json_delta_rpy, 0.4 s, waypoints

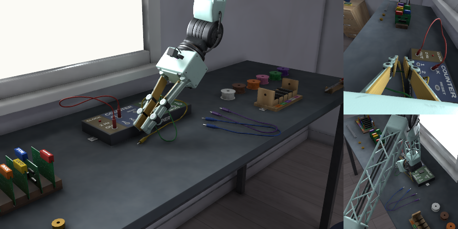R 684 -575 56, 74 -2 -67, -3 -100 0, 22. Camera 1311 154 466, -66 -65 -37, -70 71 -1

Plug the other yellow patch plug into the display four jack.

{"arm": {"position": {"x": -3.8, "y": 1.5, "z": -27.8}, "rotation": {"roll": -0.2, "pitch": 0.2, "yaw": 0.2}}}
